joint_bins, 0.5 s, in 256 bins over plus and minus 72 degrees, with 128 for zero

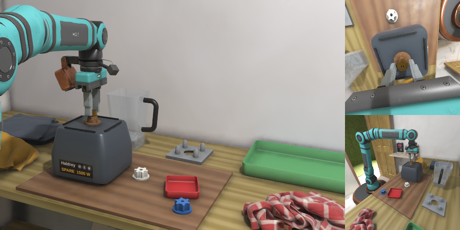R joints 9 6 89 0 85 -80, 712 -108 213, -1 0 -100, -94 33 0, 35. Camera -452 -322 539, 96 -3 -28, -2 -100 3

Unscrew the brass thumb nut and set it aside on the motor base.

128 128 128 128 129 232 82
